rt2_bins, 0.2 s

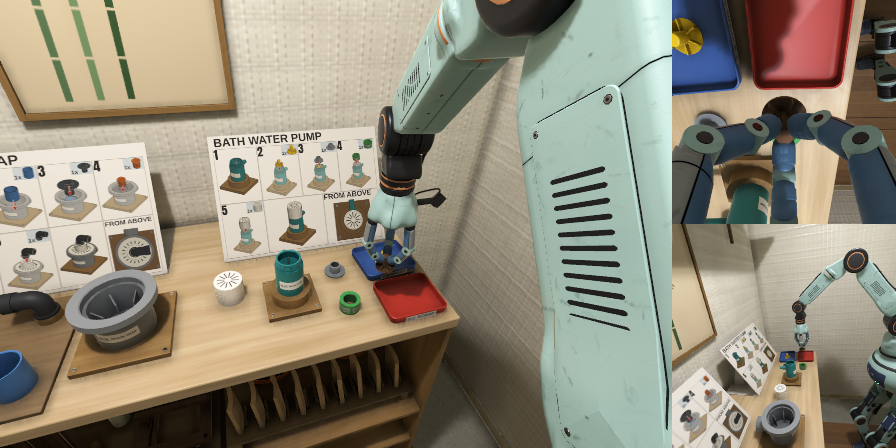R 435 -205 127, 0 0 -100, -70 72 0, 7, tips 0 -11 146, 10 6 146, -10 6 146. Base. Camera 64 162 550, 69 -45 -57, -53 -85 3

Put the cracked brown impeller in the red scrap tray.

0 111 100 97 128 129 107 234 128 128 128 128 128 128 128 128 128 128 128 128
